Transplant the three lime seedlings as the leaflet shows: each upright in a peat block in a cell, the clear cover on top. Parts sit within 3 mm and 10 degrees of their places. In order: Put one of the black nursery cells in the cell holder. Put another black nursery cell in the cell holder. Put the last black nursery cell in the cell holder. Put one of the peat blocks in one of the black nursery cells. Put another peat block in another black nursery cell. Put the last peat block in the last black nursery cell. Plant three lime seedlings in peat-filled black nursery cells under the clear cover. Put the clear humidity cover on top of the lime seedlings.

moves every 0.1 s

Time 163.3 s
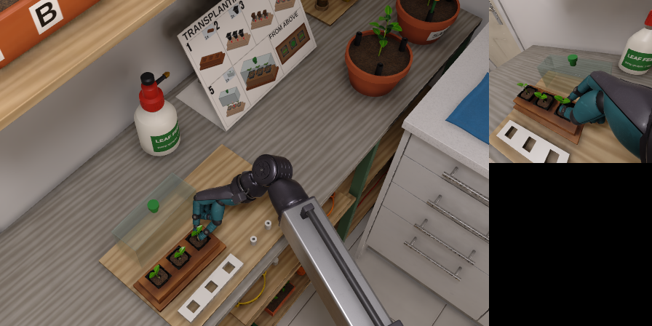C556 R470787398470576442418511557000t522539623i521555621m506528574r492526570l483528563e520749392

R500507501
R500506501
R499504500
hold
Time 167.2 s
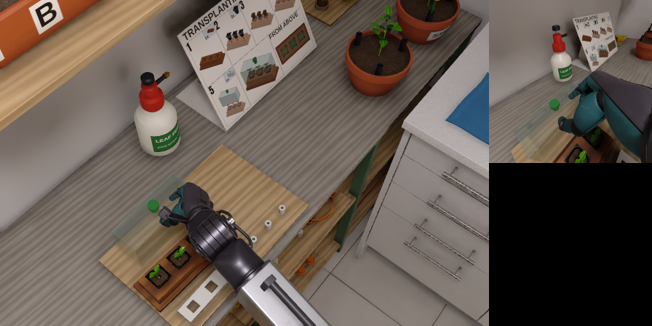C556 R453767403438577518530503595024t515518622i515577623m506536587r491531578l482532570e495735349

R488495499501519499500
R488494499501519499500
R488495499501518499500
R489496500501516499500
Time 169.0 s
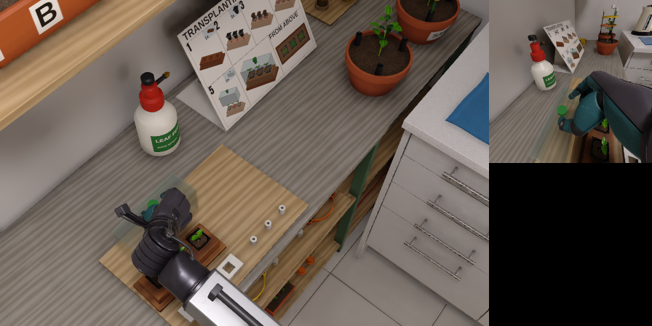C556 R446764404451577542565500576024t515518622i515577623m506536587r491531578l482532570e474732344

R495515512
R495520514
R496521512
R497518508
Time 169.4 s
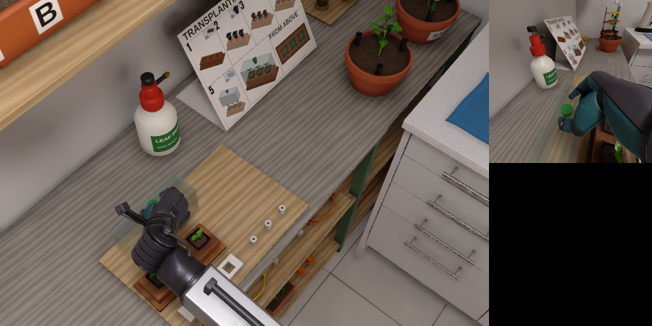C556 R444772409451577541565500576024t515518622i515577623m506536587r491531578l482532570e472738349

R499514504
R500507501
hold
hold
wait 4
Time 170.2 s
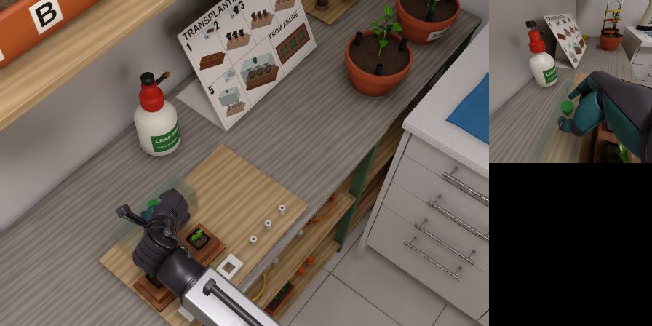C556 R444775409451577542565500576024t515518622i515577623m506536587r491531578l482532570e471742349

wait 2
Ri500498500
Rt500504500i500488499
Rt500507500i500487499
Rt500510500
Rt500511500i500497500
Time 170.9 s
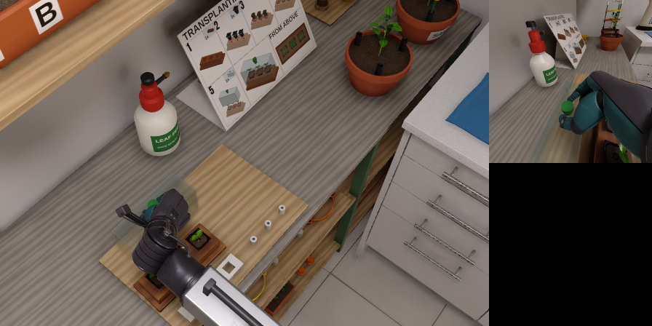C556 R444775409451577542565500576012t515524622i515566623m506536587r491531578l482532570e471742349

Rt500510500i500503500
Rt501504498i501495499
Rt502514494i503481495m500499497r500499497l501500498
Rt503524489i505468489m501498496r500499496l502499496
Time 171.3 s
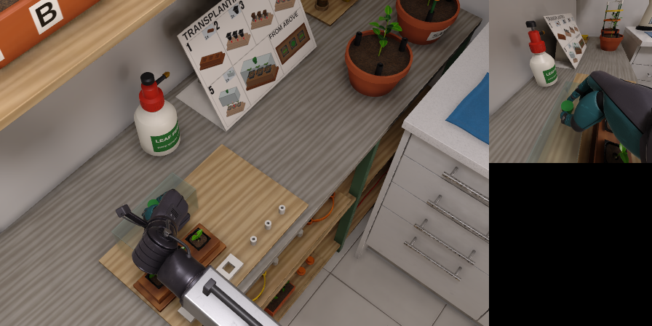C556 R444775409451577542565500576007t515528621i516565623m506536586r491531578l482532570e471742349

R500492501t503528487i505469488m501498496
R500478500t503529487i505469488m500498496r500499496l502499496
R502463497500501500500t504529487m500498496r500499496l501499496
R505453493t505520493i502478493m500499496r500499496l501499496
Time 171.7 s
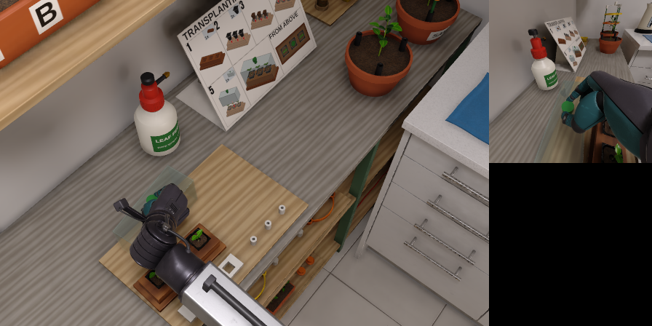C556 R444767409452577542565500576004t513530621i517564622m506533581r492530574l484530564e471735349

R511453483500502500500t505522492i503475492m500499496r500499496l501499496
R519461470500503500500t505525489i504472490m500499496r500499496l501500497
R525475460500504500500t505528487i505470488m500499496r500499496
R528490455500504500500m500499496r500499496l500501498
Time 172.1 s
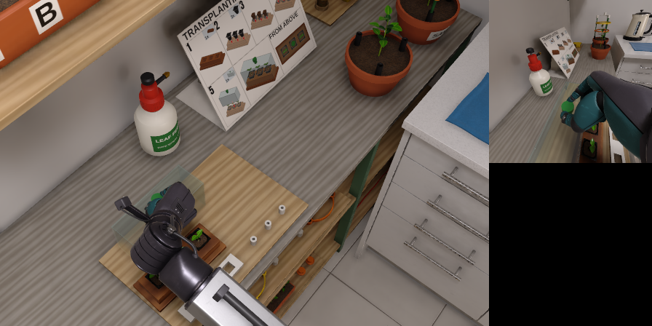C556 R451751397453577544568500573003t515529621i516563622m507532576r492528570l484530560e477721338

R524510462500503500500m500499496r500499496
R517530475500503500500m500500497r500500496l500501499
R508535487
R503527495m500501498r500500497l500501499
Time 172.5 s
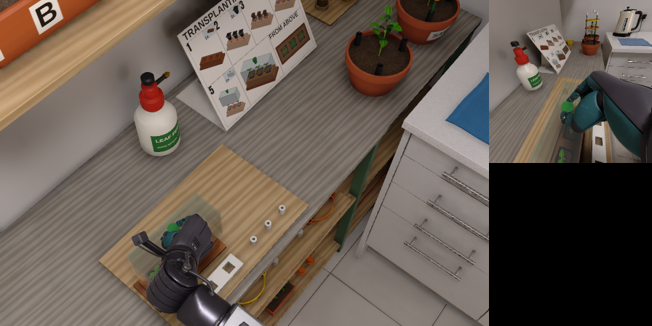C556 R459759385455576546571500571004t515529621i516563622m507532572r492528566l483531558e483729327

R501515499
hold
R500501501
hold
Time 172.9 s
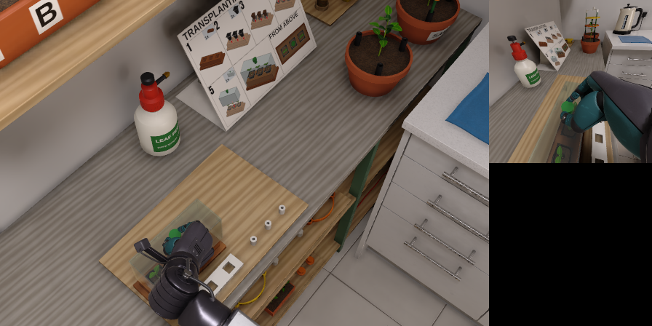C556 R459763385455577546571500571004t515529621i516563622m507532571r492528565l483531557e484732326

hold
R500501500
R499502499
R498502499
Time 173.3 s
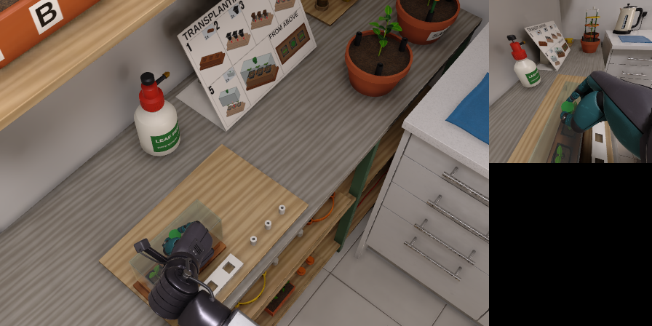C556 R459764385455577546571500571004t515529621i516563622m507532571r492528565l483531557e483733326

R498502499
R499502500
R500503500
R501505501
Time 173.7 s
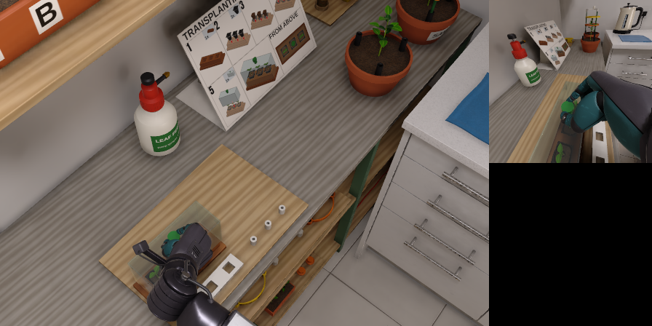C556 R458765384455577546571500571004t515529621i516563622m507532571r492528565l483531557e483733326

R500506501
R500505501
R500503500
hold
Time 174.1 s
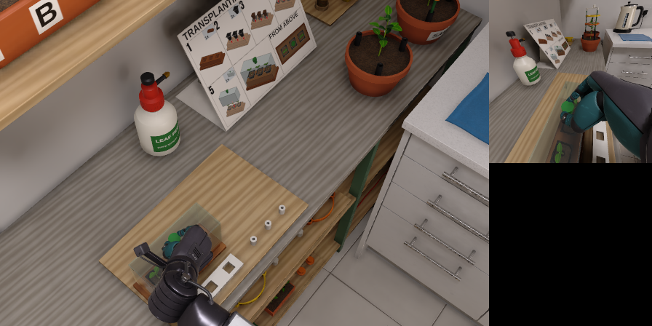C556 R458767384455577546571500571004t515529621i516563622m507532571r492528565l483531557e483735326

hold
Rt506529487i505471489m500500499r500501498
R500500501
R500504501
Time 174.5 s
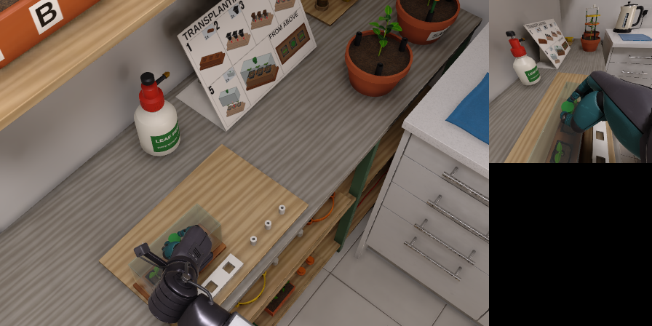C556 R458767384455577546571500571004t516529621i516563622m507532570r492528564l483531556e483735326

R500508501
R500510500
R500509500
R500508500
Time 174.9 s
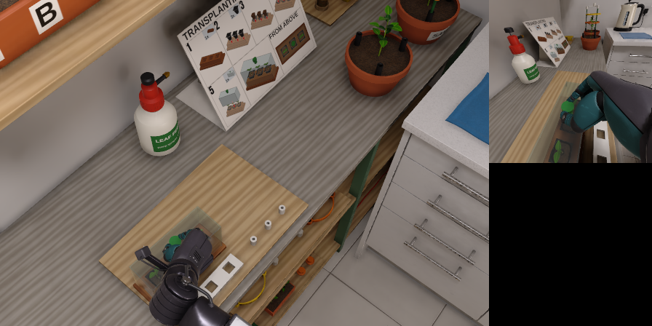C556 R458771384455577546571500571004t516529621i516563622m507532570r492528564l483531556e483739326

R500506501499501500500
hold
hold
R500501500500500500500
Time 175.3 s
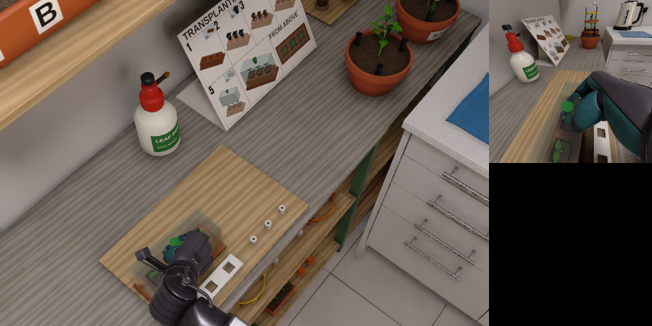C556 R458772384455577546571500570004t516529621i516563622m507532570r492528564l483531556e483740326

hold
R500501501t503522492i504477493
Rt501508498i501492498
Rt500499500i500501500r500500501
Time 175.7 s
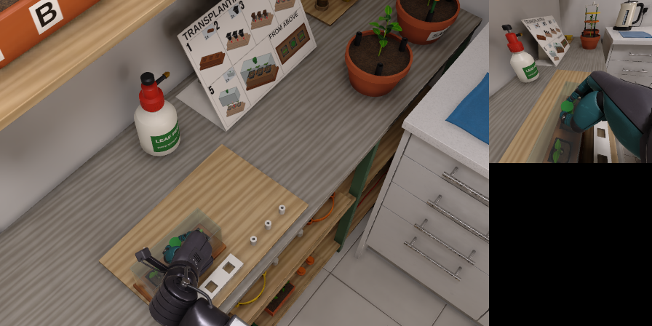C556 R458772384455577546571500570005t516528622i516564622m507532570r492528564l483531556e483740326

Rr500500501
Rt500499500i500501500r500500499
Rr500500499
Rt500498500i500503500
Rt500494499i500507500m500500504r500500503l500499504
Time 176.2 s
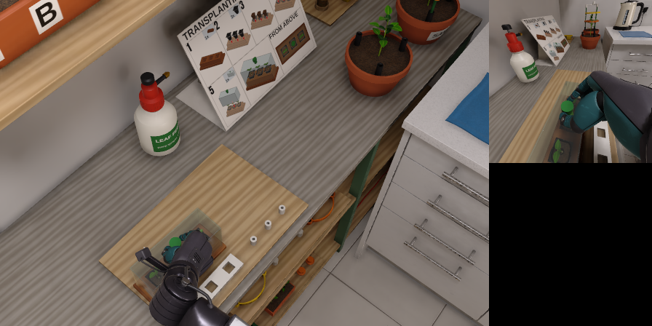C556 R458772384455577546571500570009t516525622i516567623m507532570r492528565l483531557e483740326

Rt499494500i499508500m500501507l499500504
Rt499497500i499505500m500502512r499502509l499500509
Rl500500505
Rm500502506r499501505l500501508
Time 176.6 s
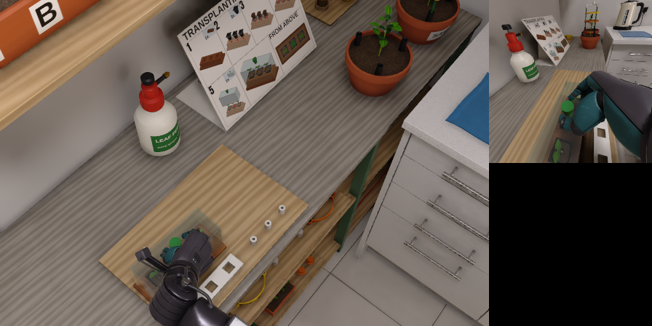C556 R458772384455577546571500570017t515521621i515573623m507534581r492530573l482531564e483740326

Rm499502504r500501503l500501506
Rr500501503
Rm500501503r500501503
R500499500m500501503l500501502
R499496499
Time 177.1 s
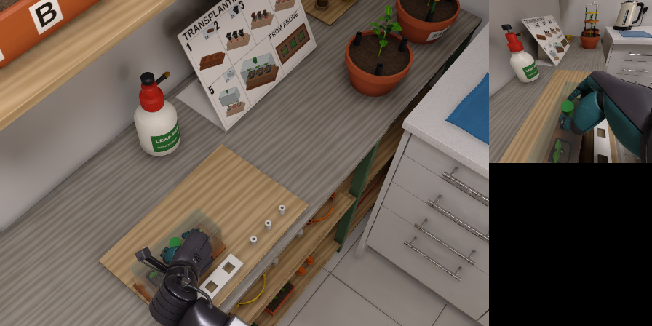C556 R458772384455577546571500570018t515521621i515573623m506536585r492531578l482532570e483740326

R499492499
R500483498
R503474496
R510469491
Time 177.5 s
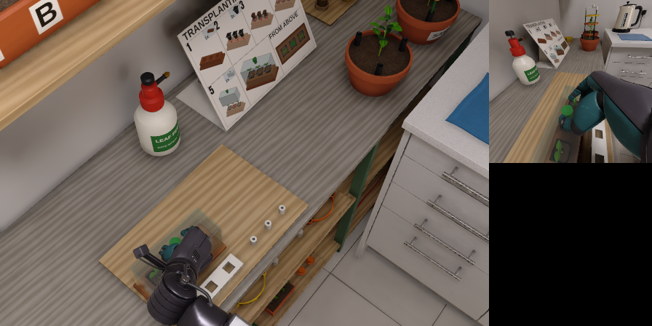C556 R459765383455577546571500570018t515521621i515573623m506536586r492531578l482532570e483734325

R516469487
R517471486
R515475487
R511482490
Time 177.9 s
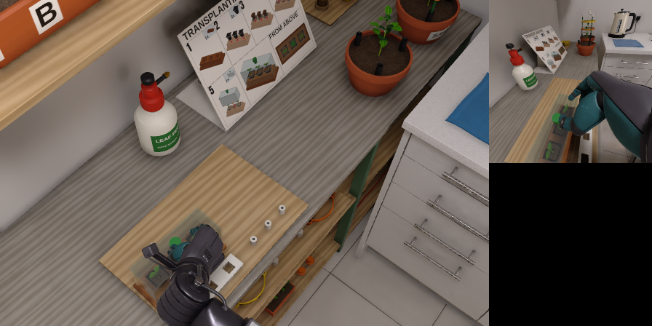C556 R465753377455577546571500570018t515521621i515573623m506536586r492531578l482532570e489724319

R507489495
R503496499
R501499500
hold
hold
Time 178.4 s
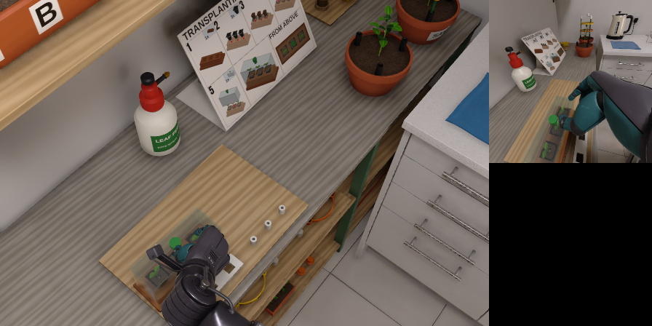C556 R467750375455577546571500570018t515521621i515573623m506536586r492531578l482532570e491721318

hold
hold
hold
R500500502
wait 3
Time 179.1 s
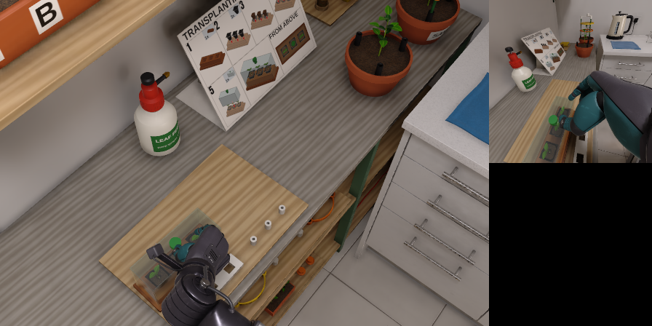C556 R467750376455577546571500570018t515521621i515573623m506536586r492531578l482532570e491721318

hold
hold
hold
hold
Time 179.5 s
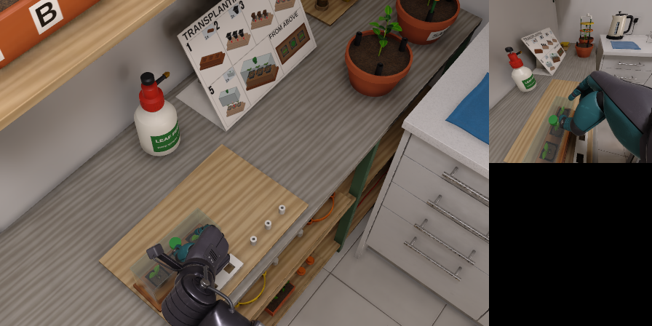C556 R467750376455577546571500570018t515521621i515573623m506536586r492531578l482532570e491721318

hold
hold
hold
hold
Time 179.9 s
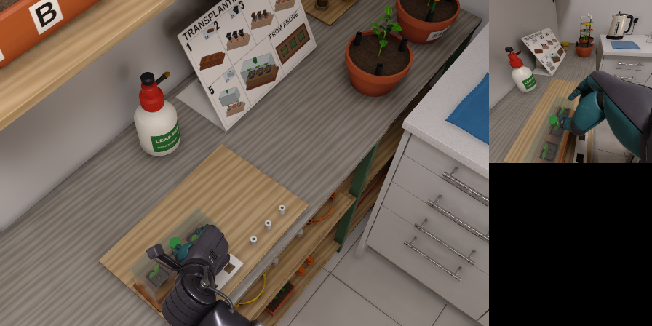C556 R467750376455577546571500570018t515521621i515573623m506536586r492531578l482532570e491721318

done
